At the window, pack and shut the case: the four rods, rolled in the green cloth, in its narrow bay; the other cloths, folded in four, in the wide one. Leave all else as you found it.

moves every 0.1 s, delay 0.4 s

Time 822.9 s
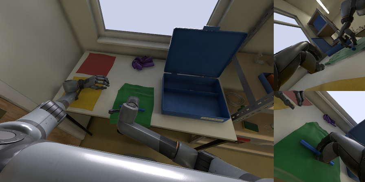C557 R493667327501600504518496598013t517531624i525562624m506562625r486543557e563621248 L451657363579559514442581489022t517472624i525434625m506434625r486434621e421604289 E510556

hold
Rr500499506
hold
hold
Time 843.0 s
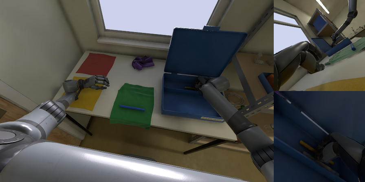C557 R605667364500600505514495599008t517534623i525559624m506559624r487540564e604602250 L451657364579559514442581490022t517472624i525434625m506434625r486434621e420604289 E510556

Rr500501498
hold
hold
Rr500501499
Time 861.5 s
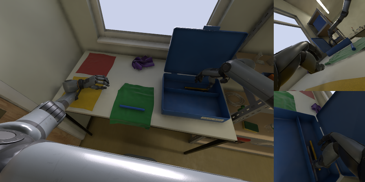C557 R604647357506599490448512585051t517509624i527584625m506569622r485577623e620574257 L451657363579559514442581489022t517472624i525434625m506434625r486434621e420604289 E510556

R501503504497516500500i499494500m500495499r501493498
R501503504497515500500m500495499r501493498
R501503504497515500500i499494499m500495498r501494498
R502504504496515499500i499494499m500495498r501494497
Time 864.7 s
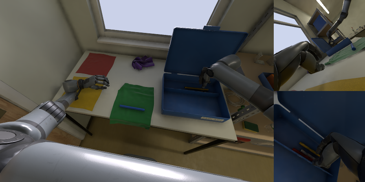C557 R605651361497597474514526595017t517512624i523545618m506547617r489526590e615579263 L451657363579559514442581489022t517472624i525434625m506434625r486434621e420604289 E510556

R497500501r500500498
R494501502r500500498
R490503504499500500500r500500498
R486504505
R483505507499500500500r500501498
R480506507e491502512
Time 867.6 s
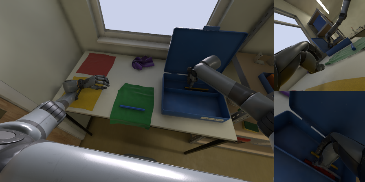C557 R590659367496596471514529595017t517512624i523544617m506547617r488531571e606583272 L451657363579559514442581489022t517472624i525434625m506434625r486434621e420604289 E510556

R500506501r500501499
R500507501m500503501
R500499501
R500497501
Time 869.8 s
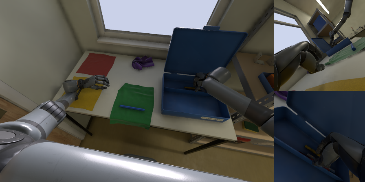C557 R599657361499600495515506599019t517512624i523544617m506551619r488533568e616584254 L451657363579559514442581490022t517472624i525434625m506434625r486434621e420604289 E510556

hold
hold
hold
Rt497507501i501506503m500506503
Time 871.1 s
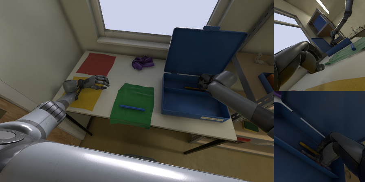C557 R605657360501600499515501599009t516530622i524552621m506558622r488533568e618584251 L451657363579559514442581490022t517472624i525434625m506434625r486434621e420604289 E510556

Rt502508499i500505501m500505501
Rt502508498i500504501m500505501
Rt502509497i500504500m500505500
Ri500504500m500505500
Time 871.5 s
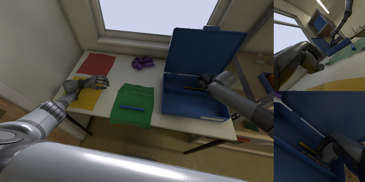C557 R605657360501600499515501599004t517541620i525559623m506565623r488533568e618584251 L451657363579559514442581490022t517472624i525434625m506434625r486434621e420604289 E510556

Ri500504500m500505500
Ri500505500
Ri500505500
Ri501506500
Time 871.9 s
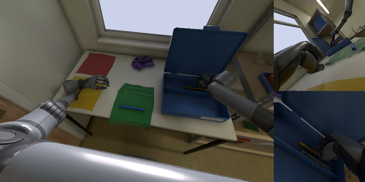C557 R605657360501600499515501599001t520551618i525565624m506571624r488533568e618584250 L451657363579559514442581489022t517472624i525434625m506434625r486434621e420604289 E510556

Ri501506500
Ri501506500
Ri500505500
hold
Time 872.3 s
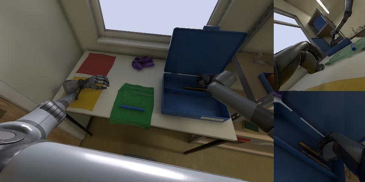C557 R605657360501600499515501599002t520555617i526571624m506576624r488533568e618584250 L451657363579559514442581489022t517472624i525434625m506434625r486434621e420604289 E510556

hold
hold
hold
hold
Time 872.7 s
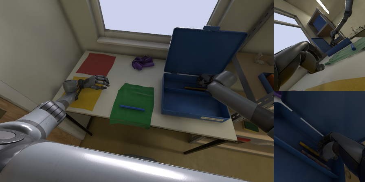C557 R605657360501600499515501599005t520555617i526578624m506576624r488533568e618584250 L451657363579559514442581489022t517472624i525434625m506434625r486434621e420604289 E510556

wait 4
Ri501506500m500506500
hold
hold
Ri500503500m500504500
Rm500502500
hold
hold
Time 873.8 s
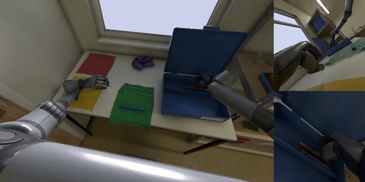C557 R605657360501600499515501599010t520555617i527583624m506580624r488533568e618584250 L451657363579559514442581489022t517472624i525434625m506434625r486434621e420604289 E510556

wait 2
R500502499
R500505499
R500508499501500501500
R500510498
R500511498
R499511498
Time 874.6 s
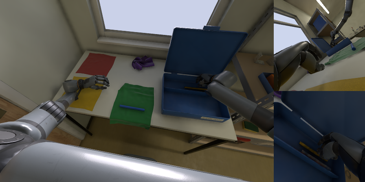C557 R605658359501600499515501599013t520555617i527586624m506583624r488533568e618584250 L451657363579559514442581489022t517472624i525434625m506434625r486434621e420604289 E510556

R499509499
R500506499
hold
hold
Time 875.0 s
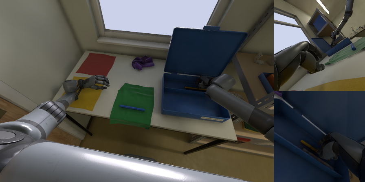C557 R605662359500600500514500599013t520555617i527586624m506583624r488533568e617586250 L451657363579559514442581489022t517472624i525434625m506434625r486434621e420604289 E510556

hold
R500500500
R500501500
R500502500
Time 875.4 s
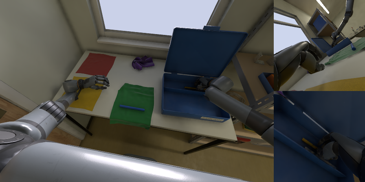C557 R604665358500600500515500599013t520555617i527586624m506583624r488533568e616588250 L451657363579559514442581489022t517472624i525434625m506434625r486434621e420604289 E510556

R500503500
R500504500501500500500
R500505501502500499500
R500504502503500499500
R501502502505500499500
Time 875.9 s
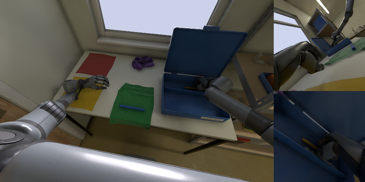C557 R604665358500600500515500599013t520555617i527586624m506583624r488533568e616588250 L451657363579559514442581489022t517472624i525434625m506434625r486434621e420604289 E510556

R501502503507500499500
R500503503507500499500e497507494
R500502503507500499500
R501502503506500499500
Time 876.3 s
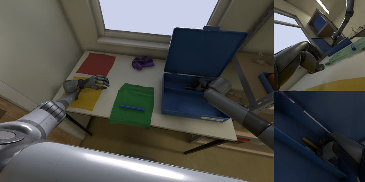C557 R605667359501600504514496599013t520555617i527586624m506583624r488533568e615590250 L451657363579559514442581489022t517472624i525434625m506434625r486434621e420604289 E510556

R501502503507500499500t500501499
R501503503507500499500t500502499
R501503503506500499500t500502498
R501502503506500500500
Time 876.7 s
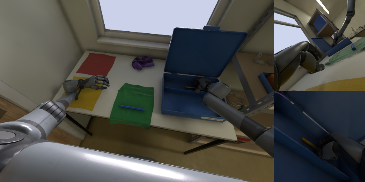C557 R605667361502599513514487598013t520555617i527586624m506583624r488533568e614593247 L451657363579559514442581490022t517472624i525434625m506434625r486434621e420604289 E510556

R501502502505500500500t501501499
R500502501503500499500t501499500
R500502501t501498501
R500502500501500500500t500496502
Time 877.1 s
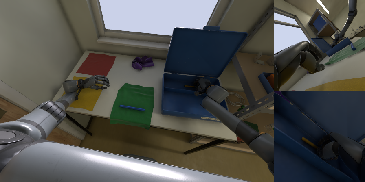C557 R605668363503597522514478596011t521557616i527586624m506583624r488533568e611598245 L451657363579559514442581490022t517472624i525434625m506434625r486434621e420604289 E510556

R500500499500500500500t499495503
Rt499495504
Rt498495503
R500501499t499498502
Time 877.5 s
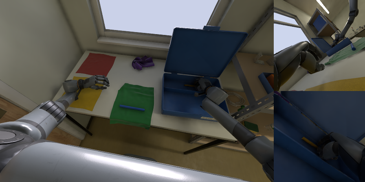C557 R605668364504596527514473595011t521557615i527586624m506583624r488533568e608601243 L451657363579559514442581489022t517472624i525434625m506434625r486434621e420604289 E510556

Rt499501500
Rt500504498
Rt500505497
Rt500503498
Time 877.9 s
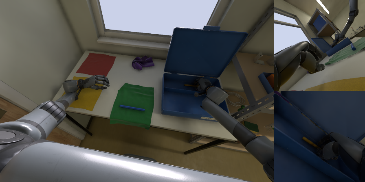C557 R605668364504596527514473595015t520553618i527586624m506583624r488533568e609601243 L451657363579559514442581489022t517472624i525434625m506434625r486434621e420604289 E510556

Rt501499499
R501501500t501497500
R501502501t502495501
R500502501
R500503501
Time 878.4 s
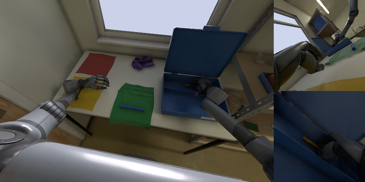C557 R605669364504596527514473595011t520557616i527586624m506583624r488533568e608601243 L451657363579559514442581489022t517472624i525434625m506434625r486434621e420604289 E510556

R500502500t500499501
Rt499501500
Rt498503500
Rt498504499
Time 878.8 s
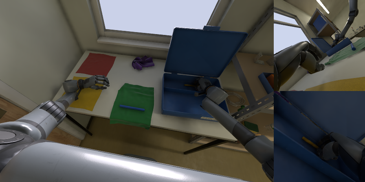C557 R606669364504596526514473595014t521554616i527586624m506583624r488533568e608601244 L451657363579559514442581489022t517472624i525434625m506434625r486434621e420604289 E510556

R500500500t498504499
R500500501t499501500
R500501501t501498501
Rt502496501
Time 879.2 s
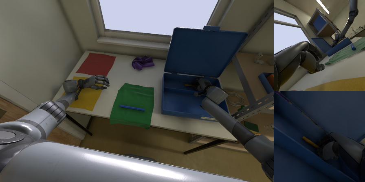C557 R606669364504596526514473595013t521555616i527586624m506583624r488533568e608601244 L451657363579559514442581489022t517472624i525434625m506434625r486434621e420604289 E510556

R500501500t503495501
hold
Rt500499500
Rt499500500
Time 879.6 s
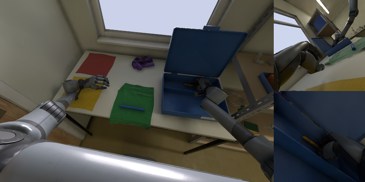C557 R606670364504596527514473595011t519557616i527586624m506584624r488533568e608601244 L451657363579559514442581489022t517472624i525434625m506434625r486434621e420604289 E510556

Rt498502500i500497500m500498500
Rt498503500m500498501
Rt498503500i500498501m500498501
Ri500498501m500498501
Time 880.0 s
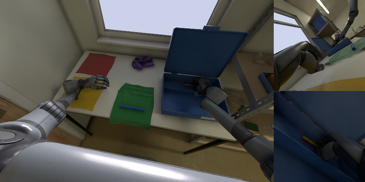C557 R606670365504596527514473595014t522555616i527586624m506583624r488533568e607601244 L451657363579559514442581489022t517472624i525434625m506434625r486434621e420604289 E510556

Rt500500499i500498501
Rt501497501i500496500m500498501
Rt503495501i500496500
Rt503495501i500496500m500498501
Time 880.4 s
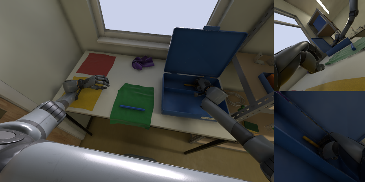C557 R606670364504596527514473595009t519557616i527584625m506583625r488533568e607601244 L451657363579559514442581490022t517472624i525434625m506434625r486434621e420604289 E510556

Ri500496500
Rt501499500i500496500
Rt500501500i500496500
Rt498504499
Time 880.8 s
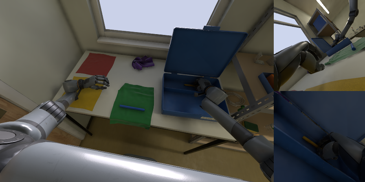C557 R606669365504596527514473595010t521554617i527580625m506582626r488533568e607602244 L451657363579559514442581490022t517472624i525434625m506434625r486434621e420604289 E510556

Rt497505499m500499500
hold
hold
hold
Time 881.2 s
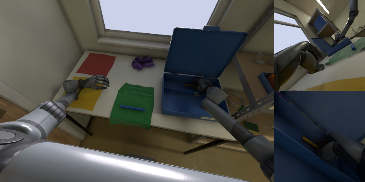C557 R606669365504596527514473595009t522553617i526578625m506581626r488533568e608601244 L451657363579559514442581489022t517472624i525434625m506434625r486434621e420604289 E510556

hold
hold
hold
hold
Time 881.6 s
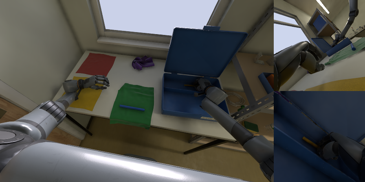C557 R606669365504596527514472595007t519556617i526579626m506581627r488533568e607602244 L451657363579559514442581490022t517472624i525434625m506434625r486434621e420604289 E510556

hold
R500500500
hold
Rt502499500
Rt503497500
Rt503496501
R500500500t502497500m500498501
Rt501500500
Rt500502499
hold
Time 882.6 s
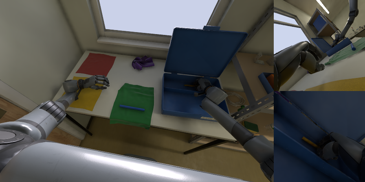C557 R606669365504596527514473595009t521554617i526578626m506580627r488533568e608601244 L451657363579559514442581489022t517472624i525434625m506434625r486434621e420604289 E510556

hold
hold
R500500500
R500499500
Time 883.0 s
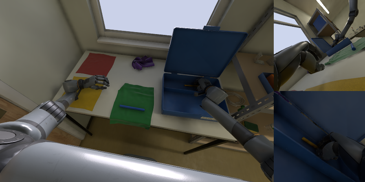C557 R606669365504596527514473595009t522553617i526577626m506580627r488533568e608601244 L451657363579559514442581489022t517472624i525434625m506434625r486434621e420604289 E510556

R500497500
R500495500t498503499
R500494500t497505499
R500495500t498503499
R500496500t500501500
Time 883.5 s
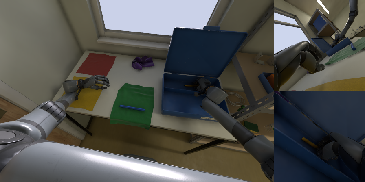C557 R606669364504596527514473595008t522553617i526577626m506579628r488533568e608601244 L451657363579559514442581489022t517472624i525434625m506434625r486434621e420604289 E510556

Rt501498500
R500499500t501498501
hold
hold
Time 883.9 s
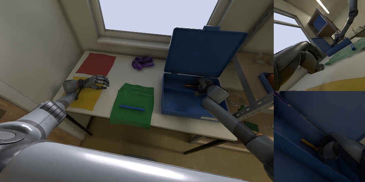C557 R606667364504596527514473595003t519557616i526575625m506579628r488533568e609600244 L451657363579559514442581490022t517472624i525434625m506434625r486434621e420604289 E510556

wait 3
Ri501507500m500505499
hold
Ri501507500m500505499
Ri501506499m500505498
Rm500503498
hold
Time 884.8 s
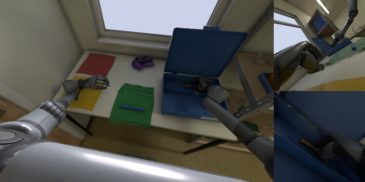C557 R606666364504596527514473595006t520555617i526576625m506579627r488533568e609600244 L451657363579559514442581489022t517472624i525434625m506434625r486434621e420604289 E510556

Ri500501500
hold
Rm500501499
hold
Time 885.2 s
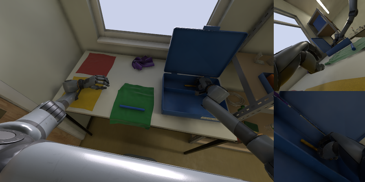C557 R606666364504596527514473595014t520555617i527585625m506586625r488533568e609600244 L451657363579559514442581489022t517472624i525434625m506434625r486434621e420604289 E510556

Rm500502500
hold
Rm500503501
R500501500m500503502
R500503501m500502502
R500505501501500500500m500501501
R500504501m500499499
R500504500m500501498
R500503500501500500500m500502498
Rm500502498
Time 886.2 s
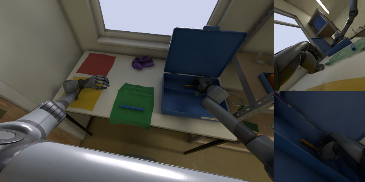C557 R606667365504596527514473595015t520555617i527586625m506588626r488533568e609600244 L451657364579559514442581490022t517472624i525434625m506434625r486434621e420604289 E510556

R500502500m500502499
Rt501500499
Rm500501501
Rm500499502
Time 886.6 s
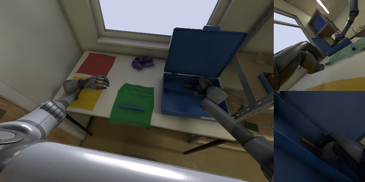C557 R605668365504596529514471595014t520555617i527586625m506586624r488533568e607602243 L451657363579559514442581489022t517472624i525434625m506434625r486434621e420604289 E510556

R500501501m500497502
Rt499500501m500497502
Rm500499501
Rm500501500
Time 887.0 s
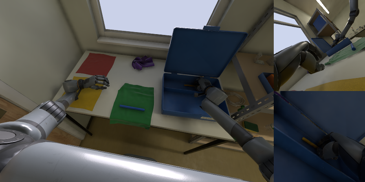C557 R605669365504596529514471595014t521555616i527586625m506587623r488533568e607603243 L451657363579559514442581490022t517472624i525434625m506434625r486434621e420604289 E510556

R500501500m500502499
hold
hold
Rm500502499
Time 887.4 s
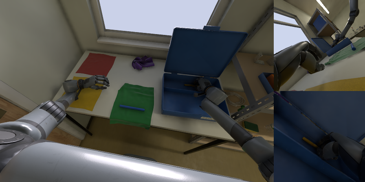C557 R605669365504596529514471595013t520555617i527586625m506584626r488533568e607603243 L451657363579559514442581489022t517472624i525434625m506434625r486434621e420604289 E510556

Rm500503499
Ri500499500m500501499
Ri499492500m500494501
Ri499494501m500495502
